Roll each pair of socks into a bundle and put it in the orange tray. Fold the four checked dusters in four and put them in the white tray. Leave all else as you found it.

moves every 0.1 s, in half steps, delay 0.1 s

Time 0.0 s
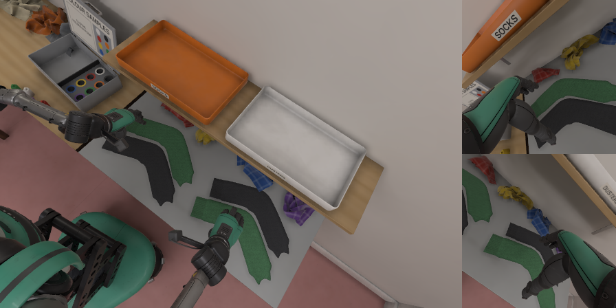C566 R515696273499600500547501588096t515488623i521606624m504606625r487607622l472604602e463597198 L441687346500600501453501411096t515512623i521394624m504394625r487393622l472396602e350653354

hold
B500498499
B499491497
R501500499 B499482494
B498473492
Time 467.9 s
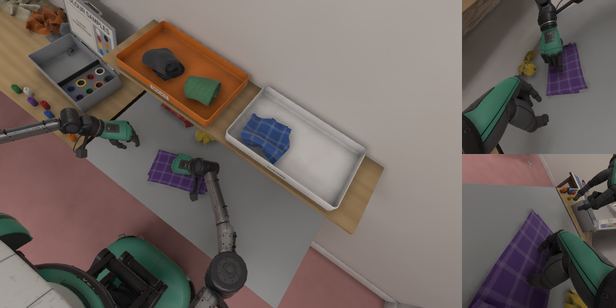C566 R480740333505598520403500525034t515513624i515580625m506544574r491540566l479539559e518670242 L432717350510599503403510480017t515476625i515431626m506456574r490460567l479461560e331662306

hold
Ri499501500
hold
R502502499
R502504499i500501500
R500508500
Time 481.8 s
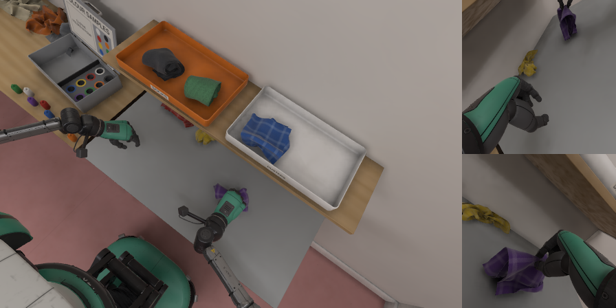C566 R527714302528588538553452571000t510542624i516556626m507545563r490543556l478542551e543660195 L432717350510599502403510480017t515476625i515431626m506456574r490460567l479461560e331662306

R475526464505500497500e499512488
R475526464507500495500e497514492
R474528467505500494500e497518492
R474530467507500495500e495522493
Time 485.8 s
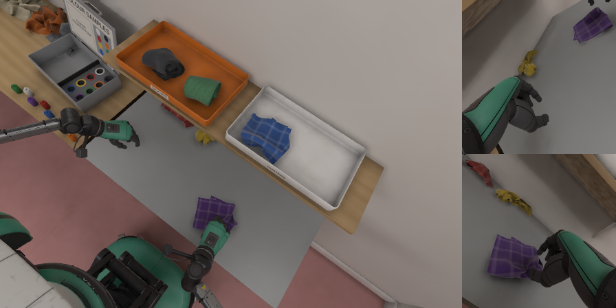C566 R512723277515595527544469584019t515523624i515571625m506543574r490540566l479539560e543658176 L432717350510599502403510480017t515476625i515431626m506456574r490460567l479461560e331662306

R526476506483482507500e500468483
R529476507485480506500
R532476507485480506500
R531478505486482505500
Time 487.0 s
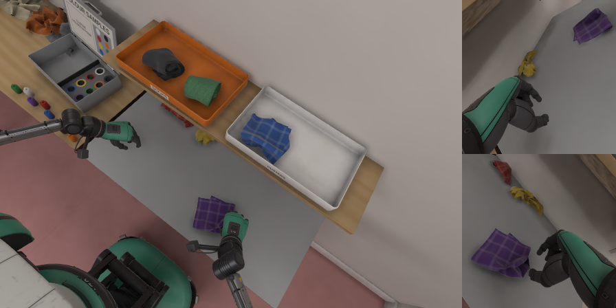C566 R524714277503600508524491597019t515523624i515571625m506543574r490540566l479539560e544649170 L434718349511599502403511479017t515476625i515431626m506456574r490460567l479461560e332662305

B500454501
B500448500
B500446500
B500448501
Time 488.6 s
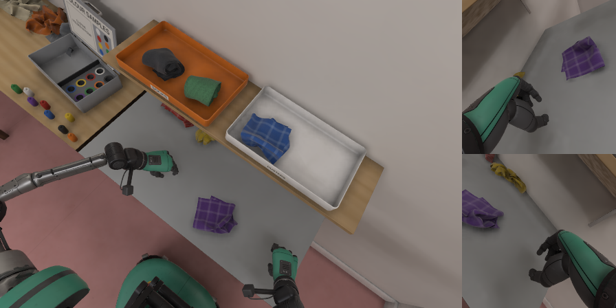C566 R559714252503600509524491597019t515523624i515571625m506543574r490540566l479539560e579649145 L469717323510599503403510479017t515476625i515431626m506456574r490460567l479461560e367662279

hold
hold
L504502495500508500500t500497500i500503500
L507506493501518502500t501491498i501509498m500500499r500500499l500500499
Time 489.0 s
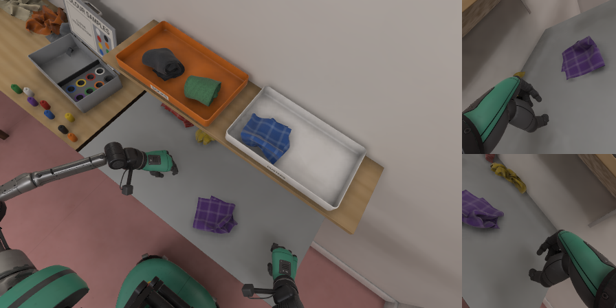C566 R559714252503600509524491597019t515523624i515571625m506543574r490540566l479539560e579649145 L469717323510599502403510480017t515476625i515431626m506456574r490460567l479461560e367662279

L510510490501526502500t500497500i500503500m499500500l499500500
L514512488500532503500t500495499i500506499
L514512485500534503500t501487496i502513496m500500498r500500498l500499498
L514512485501534502500t500498499i500503499m501500500r499500500l501500500
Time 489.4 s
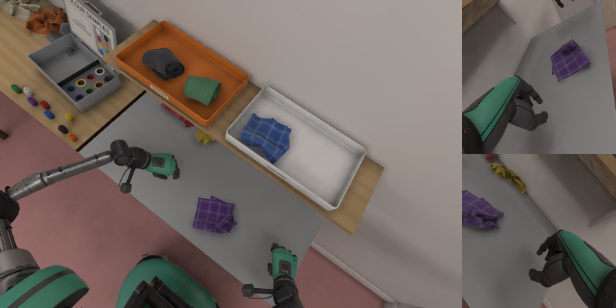C566 R559714252503600509524491597019t515523624i515571625m506543574r490540566l479539560e579649145 L471719321509600501400509497009t515470624i516436625m506457574r490460566l478461560e371668280

L514512485501532502500t500504501i499495501m500500501r500500501
L515512487500532503500t499508503l500500501
L515512487500534503500
L515512487501534502500
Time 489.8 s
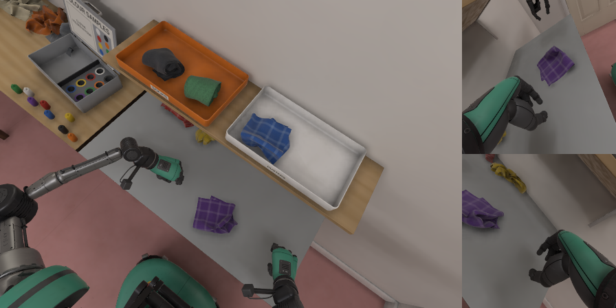C566 R559714252503600509524491597019t515523624i515571625m506543574r490540566l479539560e579649145 L474722318507600499403507525008t515470624i516437625m506456574r490460566l479461559e377675282

L512512486501532502500
L512512486500532503500
L514512485501534504500
L514512485502534503500
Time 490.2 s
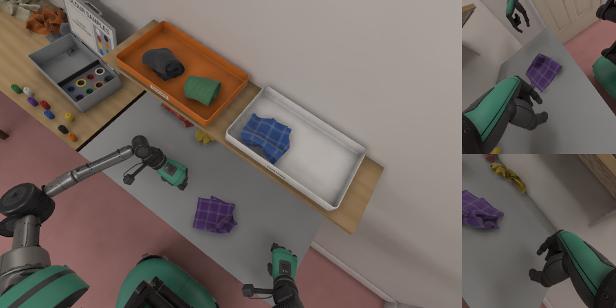C566 R559714252503600509524491597019t515523624i515571625m506543574r490540566l479539560e579649145 L477725315505600498411506546009t515471625i516437625m506456574r490460566l479461559e385680285

L515512487501532502500
L515512487500532503500
L518510487501534502500
L519510489501534502500
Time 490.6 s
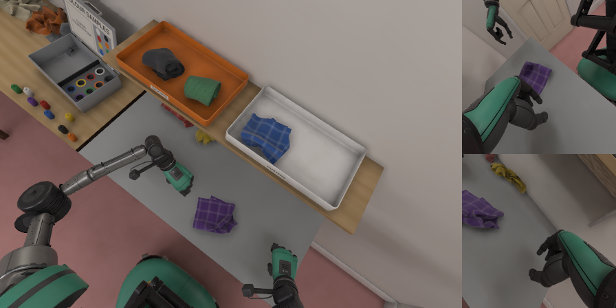C566 R559714252503600509524491597019t515523624i515571625m506543574r490540566l479539560e579649145 L481728312502600498428503569009t515471625i516437625m506456574r490460566l479461559e393684287

L519510489501532502500
L519510489503532500500
L519508489503534500500
L518508487501534502500
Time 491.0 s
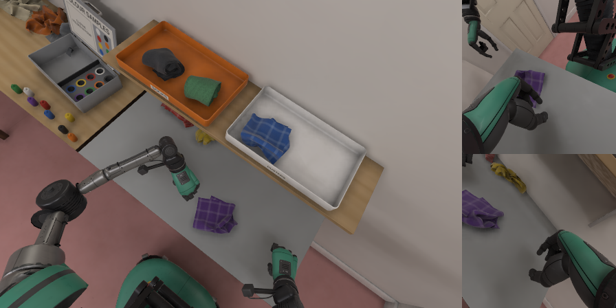C566 R559714252503600509524491597019t515523624i515571625m506543574r490540566l479539560e579649145 L485730309501600499447502585009t515471625i516437625m506456574r490460566l479461559e403686289

L519510489501532502500
L519510489502532499500
L520510486500534500500
L522510487501534502500
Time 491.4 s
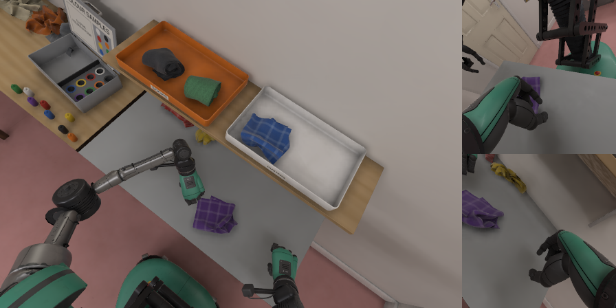C566 R559714252503600509524491597019t515523624i515571625m506543574r490540566l479539560e579649145 L489733307501600499470501595009t515471625i516437625m506456574r490460566l479461559e412687291

L526514485503532500500
L529516482502532499500
L529514485500528500500
L522512487500522500500
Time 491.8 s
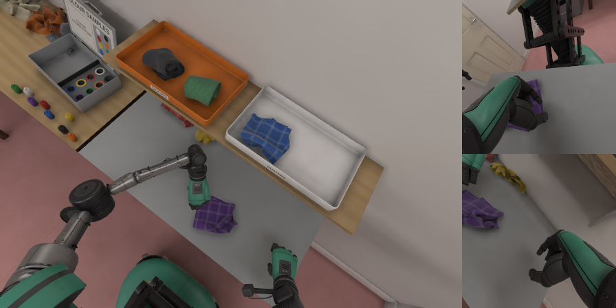C566 R559714252503600509524491597019t515523624i515571625m506543574r490540566l479539560e579649145 L495736303500600500495500600009t515471625i516437625m506456574r490460566l479461559e423687291

L514506492
L505502497500504500500
hold
hold
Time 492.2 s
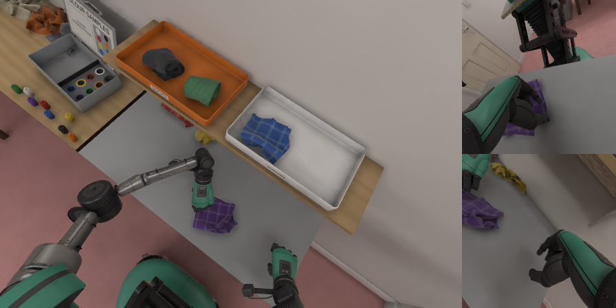C566 R559714252503600509524491597019t515523624i515571625m506543574r490540566l479539560e579649145 L497737302500600500502500600009t515471625i516437625m506456574r490460566l479461559e428687290

hold
L502502503
L505504504
L506504505
L507506507
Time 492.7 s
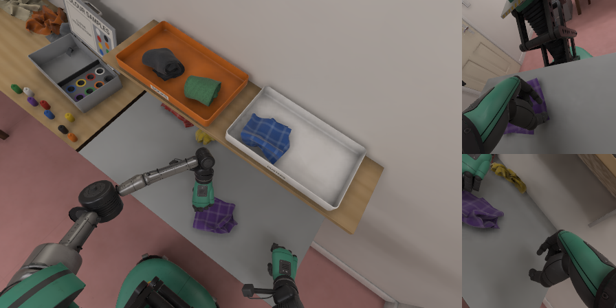C566 R559714252503600509524491597019t515523624i515571625m506543574r490540566l479539560e579649145 L498738303500600500502500600009t515471625i516437625m506456574r490460566l479461559e429687290

L507506507
L505506504
L503506500
L500508500
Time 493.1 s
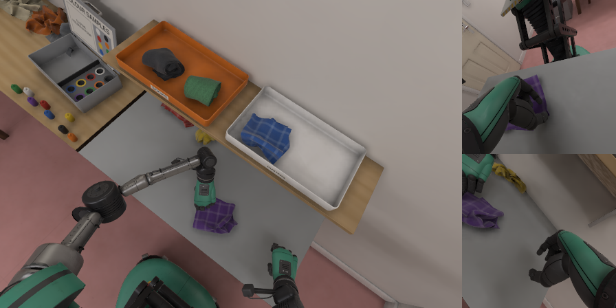C566 R559714252503600509524491597019t515523624i515571625m506543574r490540566l479539560e579649145 L499739304500600500502500600009t515471625i516437625m506456574r490460566l479461559e431686290

L499508498
L500500500
Li499499501
L500500500i499498501
hold
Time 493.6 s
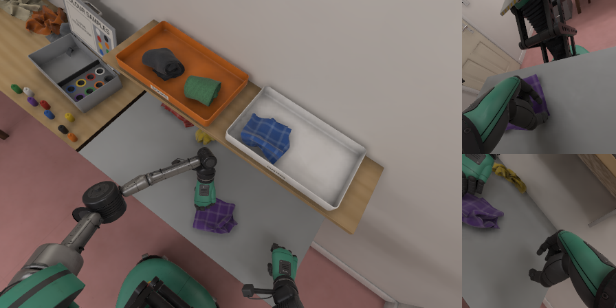C566 R559714252503600509524491597019t515523624i515571625m506543574r490540566l479539560e579649145 L499740304500600500502500600009t515471625i515437625m506456574r490460566l479461559e432686290

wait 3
L499502498
L499504498i500498500
hold
L500506500
hold
hold
Li499497500
Lt500500499
hold
hold
Lt500498500i500499500
Lt501491498i501507498m500500498r500500498l500500499
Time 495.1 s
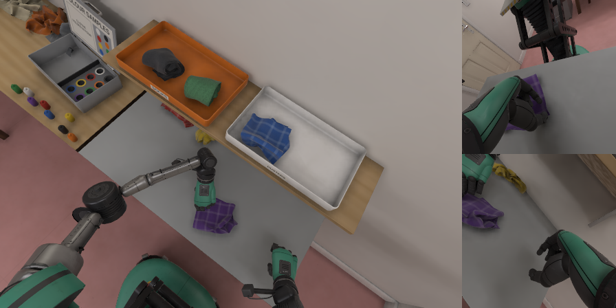C566 R559714252503600509524491597019t515523624i515571625m506543574r490540566l479539560e579649145 L499740304500600500502500600009t515471624i515436625m506456575r490460566l479461559e432687289

Lt501484496i502515496m500500497r500500497l501500497
L498504501498500501500t502480493i503519493m500500497
L498504501496498501500t501487496i502512496m500500497r500500497l501499497
L500504500t501494499i501505499m500500497r500500497
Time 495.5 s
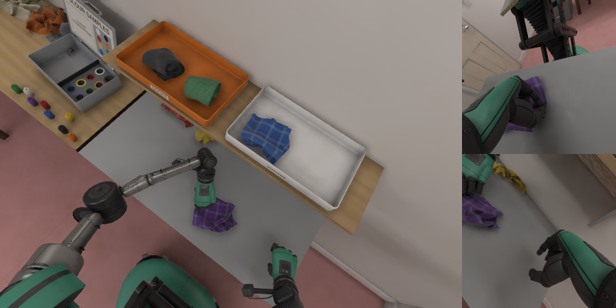C566 R559714252503600509524491597019t515523624i515571625m506543574r490540566l479539560e579649145 L499741304500600499502501600000t516460621i517446622m506456571r490460563l479461557e432687289

Lt500498500i500501500m500500497r500500497l500500498
Lt500499500i500500501m500500497r500500497l500500498
Lt500501501i500499501m500500497l500500498
Lt499502501i499498501m500500497r500499498l500499498
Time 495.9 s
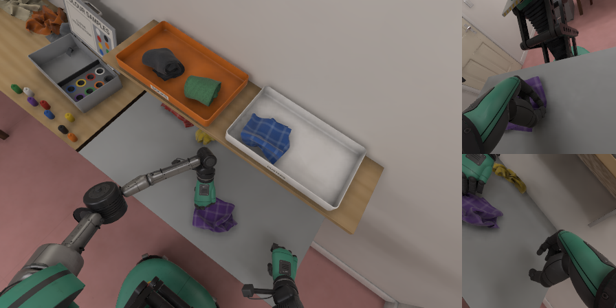C566 R559714252503600509524491597019t515523624i515571625m506543574r490540566l479539560e579649145 L499740304500600498501502600000t516460622i517446623m506456568r490460560l479460554e432687289

Lt499503501i499497501m500500499r499498500l500499500
Li499496501m500500501r499499501l500500501
Lt500496499i501503499m500500503r500500502l500501502
Lt501487495i502512495m500500501r500500501
Lt502479491i504520491m500500499r500499499l500500499
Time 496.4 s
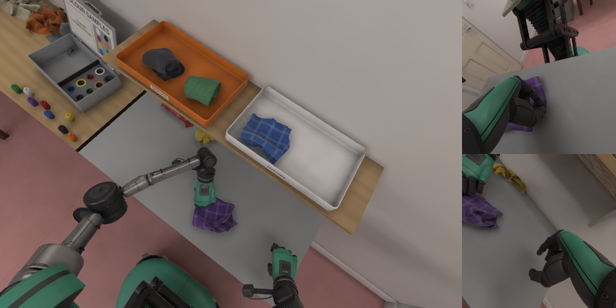C566 R559714252503600509524491597019t515523624i515571625m506543574r490540566l479539560e579649145 L499740304500600498501502600000t516459622i517445623m506456568r490459560l478460554e432687289

Lm500500497r500499497l501499498
L500506500t502479490i504520490m500500497l501499498
Lt502478490i504521490m500500497r500499498l500499498
Lm500499498r500499498
L498506501l500499499
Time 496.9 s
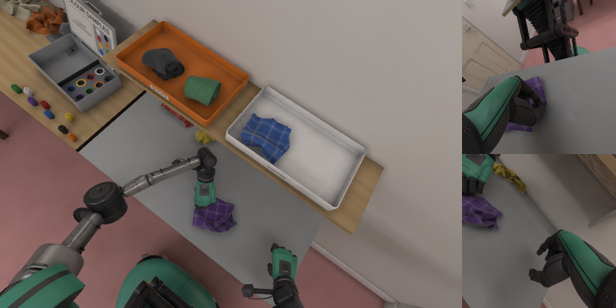C566 R559714252503600509524491597019t515523624i515571625m506543574r490540566l479539560e579649145 L499740304500600498501502600000t516457622i517448623m506456565r490458558l479459552e432687289

Lm500499499
hold
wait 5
R500498500501500504500t500502500i500498500 L495494493498492501500
R501494502501500509500t500504500i500497500l500500499 L491480487497484500500
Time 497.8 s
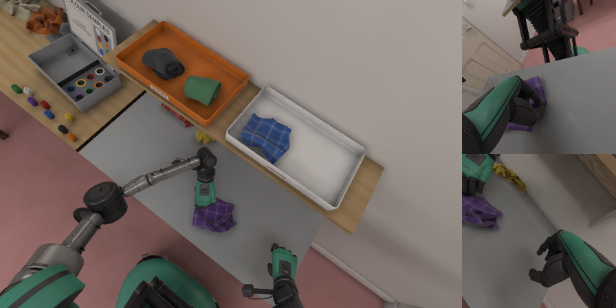C566 R559714252502600509524491597019t515523624i515571625m506543574r490540566l479539560e579649145 L499740303500600498501502600000t515457622i517448623m506455563r490457556l478458551e432687289

R503490500504500512500t501513497i502489498m500500498r500501498l500501498 L490464482497476500500
R502488499504500517500t500501500i500501500m500500501r500501500l501500500 L490454478497468500500t503480491i503520490
R500488497504500519500t501508498i501492498m500500499r500500499l501500499 L490452478497466500500
R500488497505500521500t499494501i498504501m500500501r500499501l500500501 L492456481496468498500t500504502i498495502m500502511r500503510l501503508
